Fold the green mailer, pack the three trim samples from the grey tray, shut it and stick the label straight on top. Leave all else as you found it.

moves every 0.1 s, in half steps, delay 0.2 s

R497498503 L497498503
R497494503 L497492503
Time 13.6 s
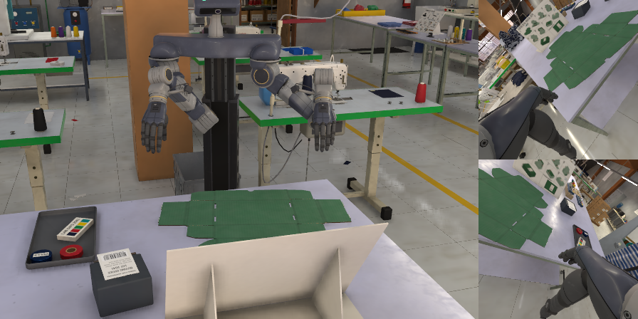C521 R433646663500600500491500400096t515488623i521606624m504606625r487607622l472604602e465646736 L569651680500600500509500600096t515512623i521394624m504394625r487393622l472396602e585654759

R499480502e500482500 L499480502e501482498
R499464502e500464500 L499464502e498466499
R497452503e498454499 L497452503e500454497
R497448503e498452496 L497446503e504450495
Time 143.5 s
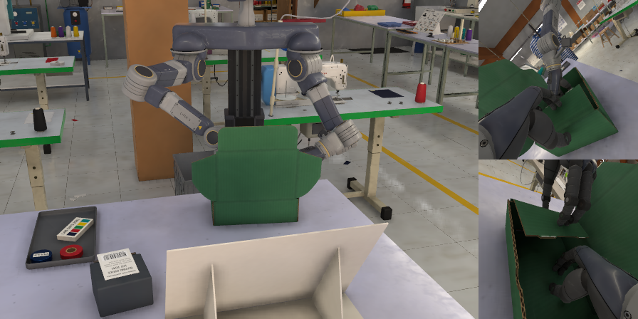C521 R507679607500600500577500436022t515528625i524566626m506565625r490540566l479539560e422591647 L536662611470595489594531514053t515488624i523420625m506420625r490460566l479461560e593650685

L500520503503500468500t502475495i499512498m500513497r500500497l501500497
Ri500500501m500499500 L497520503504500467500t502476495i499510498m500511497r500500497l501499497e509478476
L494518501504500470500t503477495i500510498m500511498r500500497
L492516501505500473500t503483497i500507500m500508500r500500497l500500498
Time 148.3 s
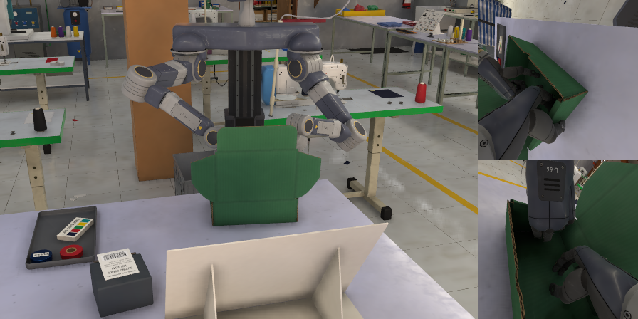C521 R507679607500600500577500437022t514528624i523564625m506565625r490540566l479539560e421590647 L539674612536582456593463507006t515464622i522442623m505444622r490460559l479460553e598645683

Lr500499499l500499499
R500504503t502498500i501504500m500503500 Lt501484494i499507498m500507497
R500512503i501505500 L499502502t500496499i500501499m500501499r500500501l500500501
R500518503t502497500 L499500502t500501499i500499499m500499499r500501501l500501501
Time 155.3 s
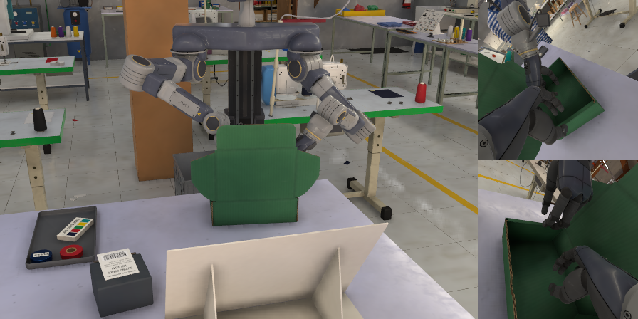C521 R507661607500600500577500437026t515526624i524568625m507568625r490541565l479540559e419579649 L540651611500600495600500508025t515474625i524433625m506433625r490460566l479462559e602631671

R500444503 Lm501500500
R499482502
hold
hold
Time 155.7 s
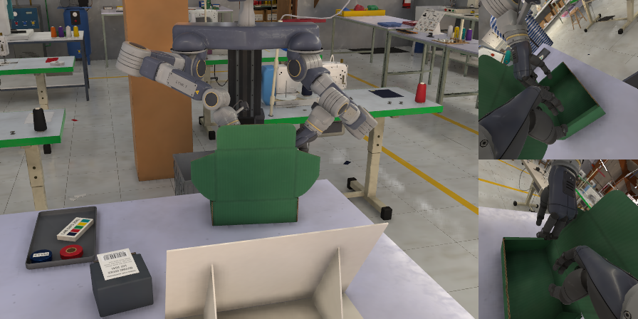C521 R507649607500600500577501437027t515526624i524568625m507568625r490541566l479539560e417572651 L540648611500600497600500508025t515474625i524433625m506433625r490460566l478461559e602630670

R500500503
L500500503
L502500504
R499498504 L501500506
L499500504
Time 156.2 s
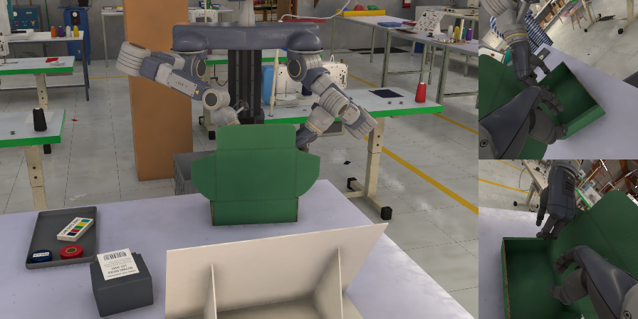C521 R507649607500600501577501437027t515526624i524568625m507568625r490541566l479539560e417572651 L540648611501600497600500508025t515474625i524433625m507433625r490460566l478461559e602630670

hold
hold
B500497502
B498488509
B496475520
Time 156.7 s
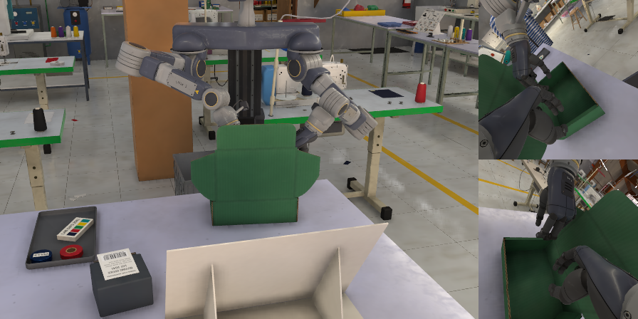C521 R507649607500600500577501437027t515526624i524568625m507568625r490541566l479539560e417572651 L540649611500600497600500508025t515474625i524433625m507433625r490460566l478461559e602630671

B495462530
B494452537
B494444542
B493440546
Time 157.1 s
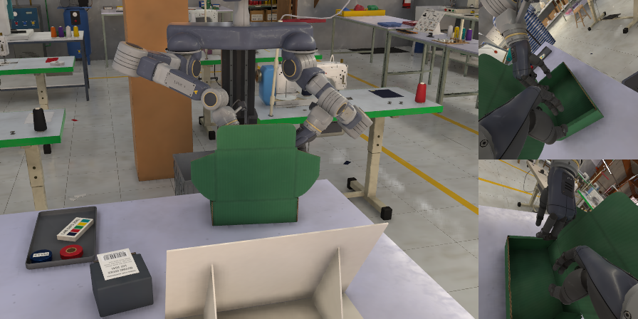C521 R503648609499600500582501443027t515526624i524568625m507568625r490541566l479539560e409572646 L535649616501600497599500517025t515474625i524433625m507433625r490460566l478461559e592630680

B493439548
B494441547
B495445543
B495453537
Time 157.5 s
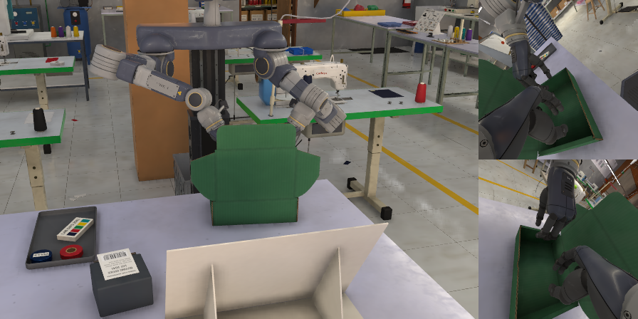C521 R494648611500600500589500454027t515526624i524568625m507568625r490541566l479539560e397572634 L526648622501600497596500529025t515474625i524433625m507433625r490460566l478461559e572630694

B495463529
B497475520
B498488510
hold
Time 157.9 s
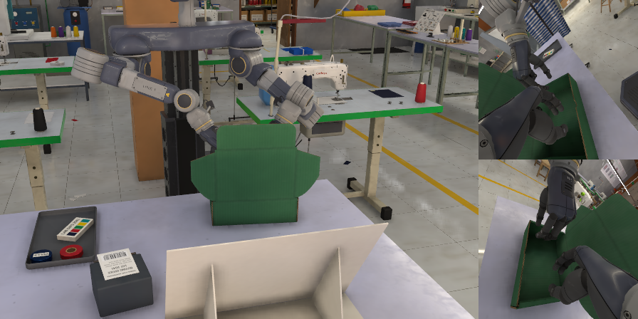C521 R487649611500600501593500464027t515526624i524568625m507568625r490541566l479539560e389572625 L517648625502600497592499539025t515474625i524433625m507433625r490460566l478461559e559630701

hold
hold
hold
hold
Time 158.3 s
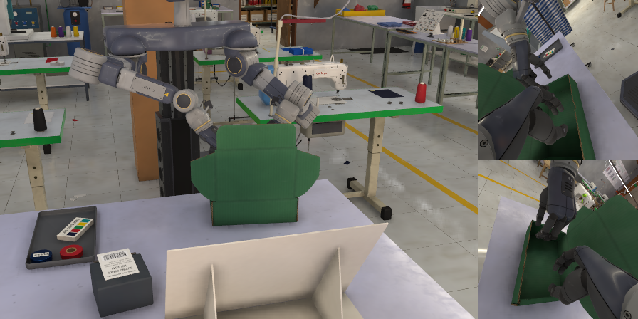C521 R489649612499600500594501465027t515526624i524568625m507568625r490541566l479539560e389572625 L519649626501600497592500540025t515474625i524433625m507433625r490460566l478461559e559630702

R441494487497498500500t500494500i500506500m500506500 L538490498498486509500
R391490475496496502500t500495500i500504500m500504500e400506529 L586484493494472516500
R371488471496496502500t500488500i500511500m500511500e380530541 L603482495493468520500
R374490470496496502500t500497500i500503500m500503500 L600484495495468519500
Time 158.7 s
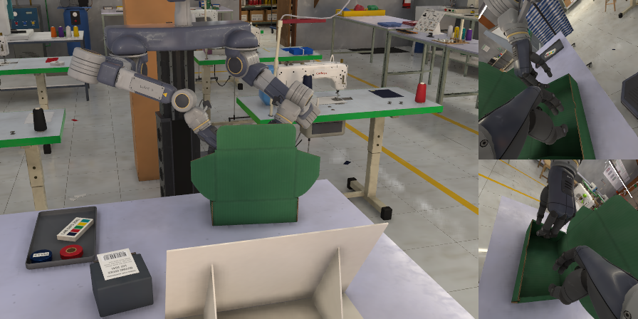C521 R480648609499600499594500465033t515523624i524571625m507571625r490541566l479539560e378573628 L525647625497600496589504546025t515474625i524433625m507433625r490460566l478461560e560631706

R380492463497496500500t500491500i500509500m500509500 L600484492495468519500
R394496456496496502500t500497500i500502500m500502500 L600484489495468519500
R415502440493494502500t500490500i500510500m500510500e457534530 L600484492495468519500e514488514
R442510423493494502500t500490500i500510500m500510500e486536507 L599484494495468519500
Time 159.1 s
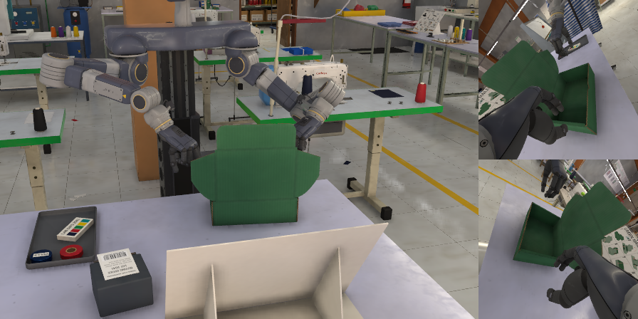C521 R454646601499600496595500468050t515514624i524579626m507580625r490541566l479539560e356581639 L546644623484598489573519565025t515474625i524433625m507433625r490460566l478461560e562631711

R469518406495494503500e519540480 L602482493493468520500
R485524399495494503500e537544465 L593486494493470518500
R475528411493494502500e529538475 L558490496497480510500
R452530436493494502500
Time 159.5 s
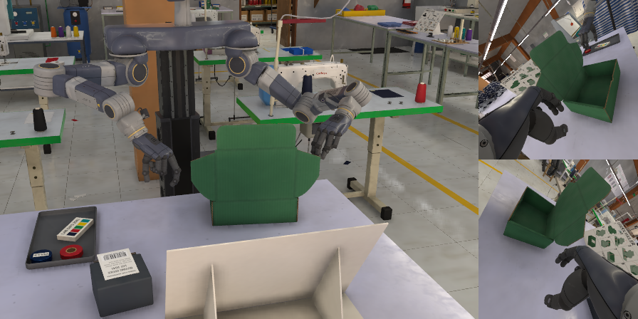C521 R443649583498600492596500472070t515504624i524590626m507590625r490541566l479539560e358590637 L568640621473594480552532579025t515474625i524433625m507433625r490460566l478461560e565628713

R422528466493496502500
R398524491494496501500e462530536 L495494503
R381526508e451526550
R375528516496498502500e450524554
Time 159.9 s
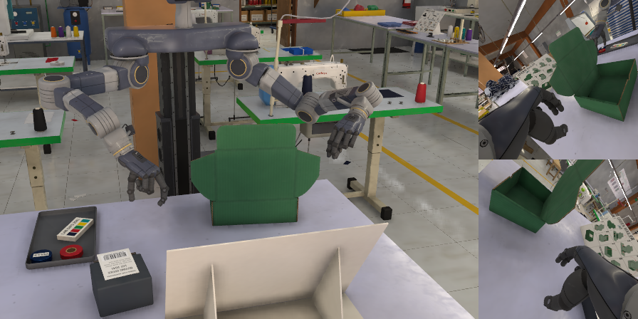C521 R430655570497599487597500476072t515504624i524590626m507590625r490541566l479539560e354597641 L573639620471593477546534582025t515474625i524433625m507433625r490460566l478461560e565627713

R374530520496498502500e453532560
R375528519497496500500e462526555
R372528519497496500500e469524553
R381526518e478524542
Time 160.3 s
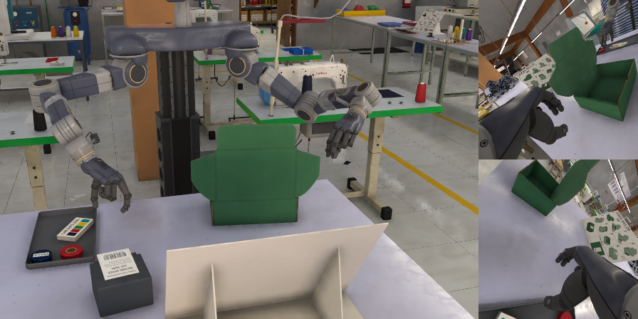C521 R399662573497599484598499478072t515504624i524590626m507590625r490541566l479539560e343603654 L572639620471593477546534582025t515474625i524433625m507433625r490460566l478461560e565627713

R427514512499498502500e489512522
R478504505
hold
hold
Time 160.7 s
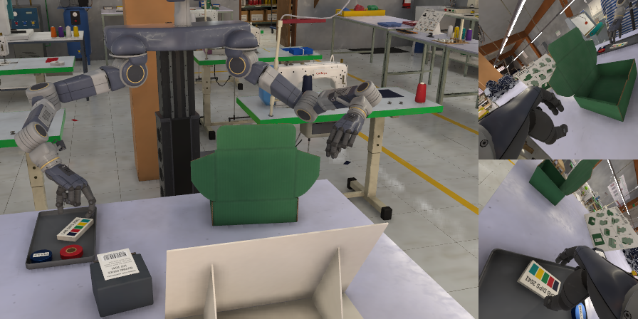C521 R383666576498599483598499480072t515504624i524590626m507590625r490541566l479539560e340606660 L572639620472593477546534582025t515474625i524433625m507433625r490460566l478461560e565627713

hold
hold
hold
R500498503 L499496504
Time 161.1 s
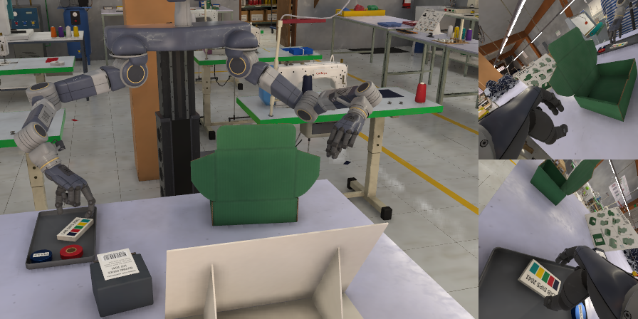C521 R383666575497599483598500480072t515504624i524590626m507590625r490541566l479539560e340606660 L572639620471593477546534582025t515474625i524433625m507433625r490460566l478461560e565627713

hold
hold
hold
R497530500
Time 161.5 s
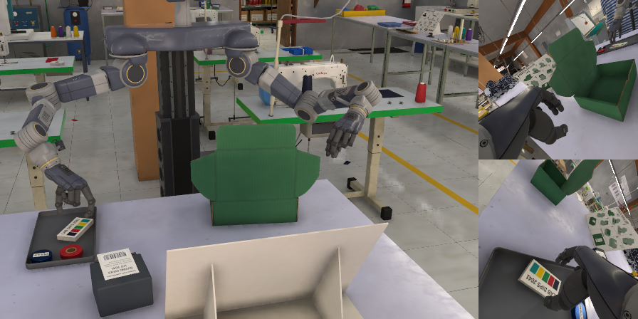C521 R383666576497599483598500480072t515504624i524590626m507590625r490541566l479539560e340606660 L572639621472593477546534582025t515474625i524433625m507433625r490460566l478461560e565627713

R494558501t500501500
R496558502t500506500i500498500m500498500l500501499
R497538503t500504500m500497500e508516496
R500516503t500503500i500496500m500496500
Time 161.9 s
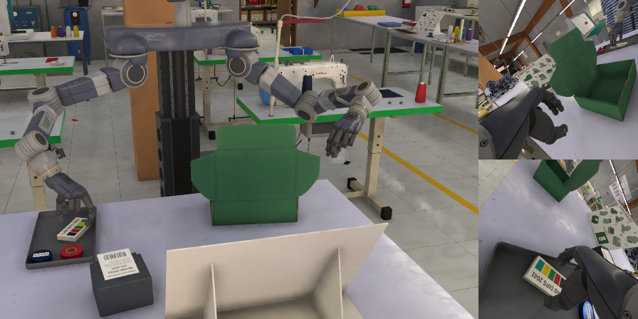C521 R382675575497599483598500480070t515505624i524590626m507590625r490541566l479539560e342612660 L572639621472593477546534582025t515474625i524433625m507433625r490460566l478461560e565627713

Rt500503500i500499500m500498500
Rt500509500i499496500m500496500r500500498l501500499
R500498503t500504500i500496500m500495500r500500501l500499501
Rt500501500i500496500
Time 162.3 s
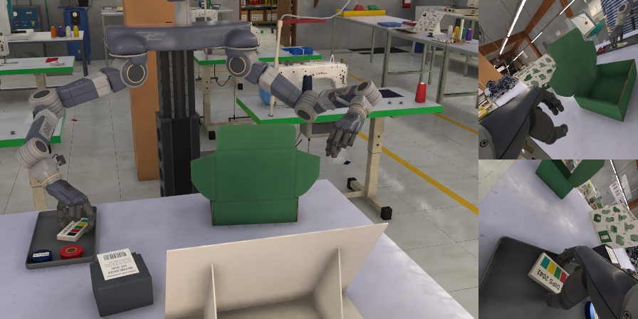C521 R382678575497599483598500480060t515511624i524586626m507586625r490541565l479540559e342612660 L572639621472593477546534582025t515474625i524433625m507433625r490460566l478461560e565627713

Rt500502500i500499500m500498500r500500501l500500501
Rt501509499i500497500m500496499r500500498l501501498
Rt501514498i499494499m500494498r500500497
Rt501514498m500493498r500500497l501500497
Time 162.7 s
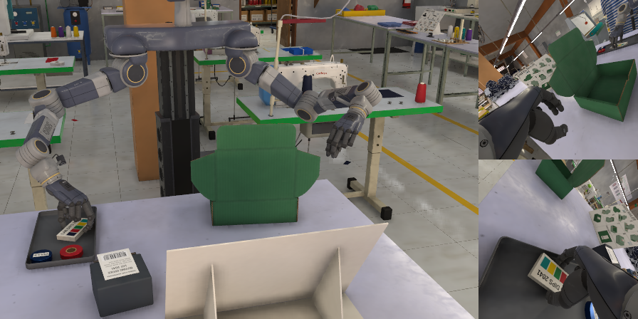C521 R382678575497599483598500480053t515515624i524583626m507582625r490541566l479539559e342612660 L572639621472593477546534582025t515474625i524433625m507433625r490460566l478461560e565627713

Rt500514498i500493499m499492499r500500497l500500497
Rr500500497
R500492503i500493500r500500497l500500498
R500462503m500492499r500500497l501501498
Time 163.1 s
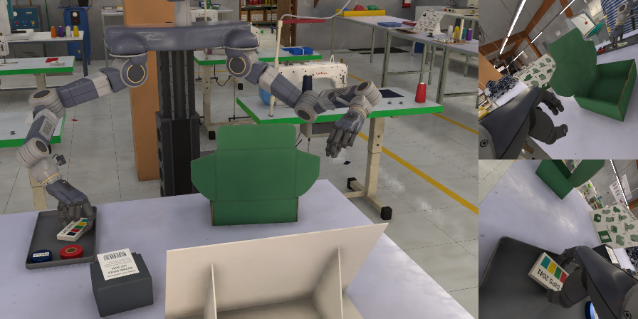C521 R382678575497599483598500480051t515516624i524582625m506581625r490540562l479540556e342612660 L572639621472593477546534582025t515474625i524433625m507433625r490460566l478461560e565627713

R504432501
R523426498r500501497l500501498e495458488
R548436496500498500500
R584454492500496500500
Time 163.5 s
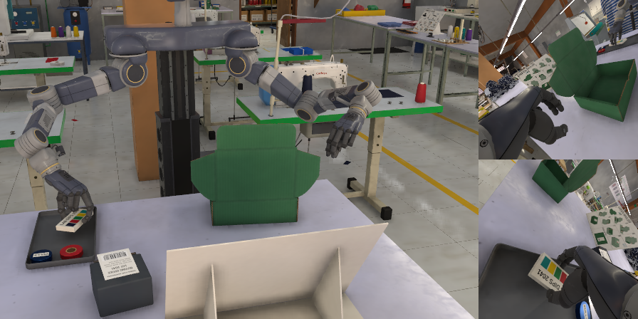C521 R384666575497599483598500480051t515516624i524581625m506581625r491541558l479541553e341606659 L572639621472593477546534582025t515474625i524433625m507433625r490460566l478461560e565627713

R614468488500494500500r499501499l500501499e531480447 L502500501
R626474485500494500500e540478440
R628476487500494500500e548478436
R625476487498494499500r500501499l500500499e554484438
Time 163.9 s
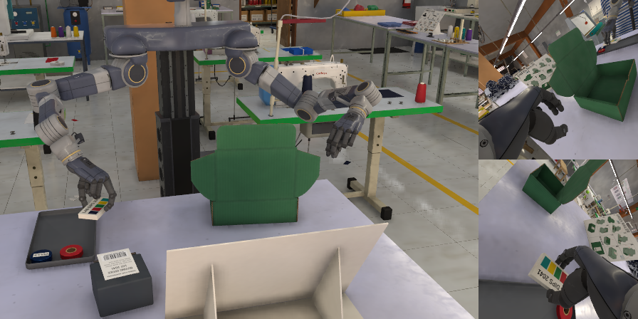C521 R407658572497599483599500484050t515516624i524581625m506581625r490542557l478542552e346601650 L572639620472593478546534582025t515474625i524433625m507433625r490460566l478461560e565627713

R623476490498494499500e560486441
R608474504498494499500e555484449
R590476523500492500500e537478468
R562474551498492499500
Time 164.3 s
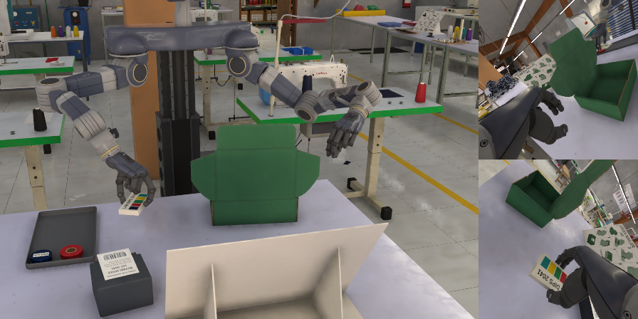C521 R436653571498599483599500489050t515516624i524581625m506581625r490543556l478542551e358597638 L573639620472593477546534582025t515474625i524433625m507433625r490460566l478461560e565627713

R539470579498490499500
R519470596498488499500
R517476605500488500500e474478522
R538484589500490500500e497472503
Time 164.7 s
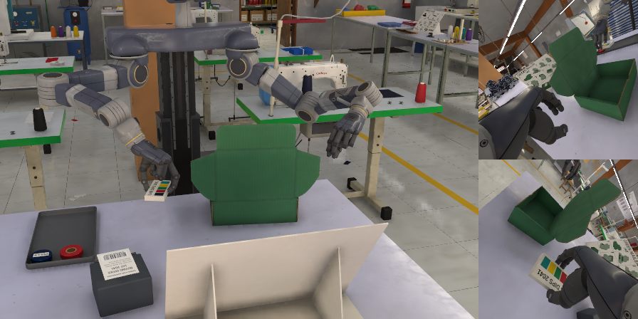C521 R444648585499598482600500496050t515516624i524581625m506581625r490543556l478542551e355592639 L573639621471593477546534582025t515474625i524433625m507433625r490460566l478461560e565628713

R564494566501492498500e524476481
R594504547503494500500
R615508531502494501500
R624510525500494500500e600496440
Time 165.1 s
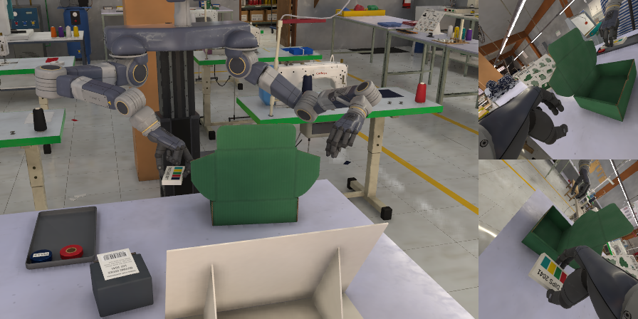C521 R460647602500599483600500503050t515516624i524581625m506581625r490543556l478542551e360587636 L572639621472593477546534582025t515474625i524433625m507433625r490460566l478461560e565628713

R626510524498494499500e606494448
R624510523e618498455
R626512521501496498500e619504466
R627512522500494497500
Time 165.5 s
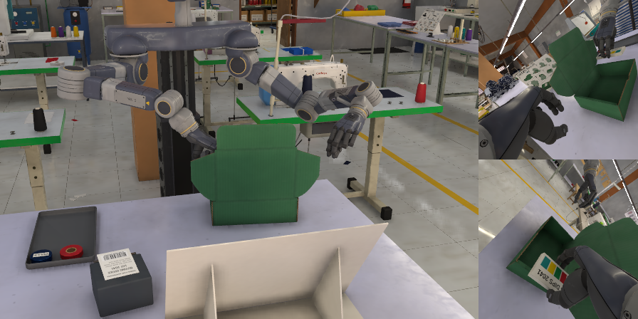C521 R485649606501598483600501506050t515516624i524581625m506581625r490543556l478542551e383585624 L573639621471593477546534582025t515474625i524433625m507433625r490460566l478461560e565627713

R617512519498494499500
R571504512
R522500505
hold
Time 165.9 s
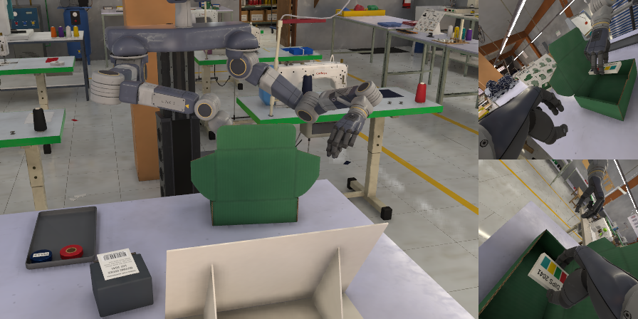C521 R509652610501599483600501510050t515516624i524581625m506581625r490543556l478542551e405588621 L573639621471593477546534582025t515474625i524433625m507433625r490460566l478461560e565628713

R492498501
hold
hold
hold
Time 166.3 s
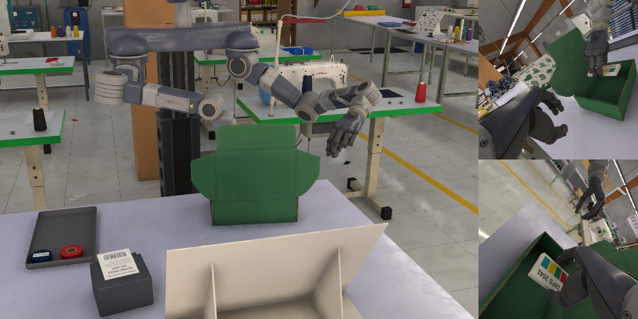C521 R508652610502598483600500510050t515516624i524581625m506581625r490543556l478542551e405588621 L572639621472593477546534582025t515474625i524433625m507433625r490460566l478461560e565628713

R497500500
hold
R494498501
hold
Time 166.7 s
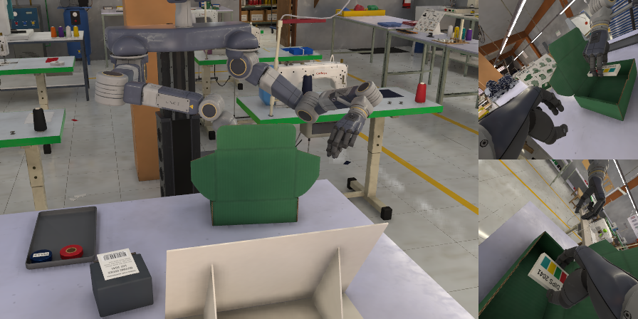C521 R509652609502598483600500510050t515516624i524581625m506581625r490543556l478542551e405588621 L573639621471593477546534582025t515474625i524433625m507433625r490460566l478461560e565628713

hold
R496530502e503510500
R494562501
R494574501
